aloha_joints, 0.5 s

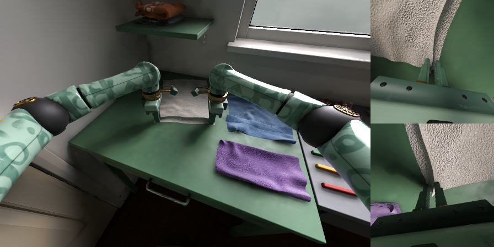R joints 95 12 -81 64 112 -109 -5, 637 -75 774, 1 1 -100, 100 1 1, 13. L joints 93 27 -79 74 113 -111 -4, 629 167 774, 0 -1 -100, -100 -8 0, 12. Torso joints 169. Base. Head 5 48. Camera 224 7 1199, 67 6 -74, 9 -100 0
[1.631, 0.469, -1.378, 1.297, 1.975, -1.931, -0.062, 0.11, 1.663, 0.217, -1.416, 1.111, 1.956, -1.908, -0.093, 0.12, 0.169, 0.000, 0.000, 0.000, 0.086, 0.836]

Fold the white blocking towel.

[1.633, 0.463, -1.376, 1.281, 1.975, -1.933, -0.076, 0.00, 1.664, 0.210, -1.412, 1.092, 1.954, -1.907, -0.107, 0.00, 0.169, 0.000, 0.000, 0.000, 0.085, 0.836]
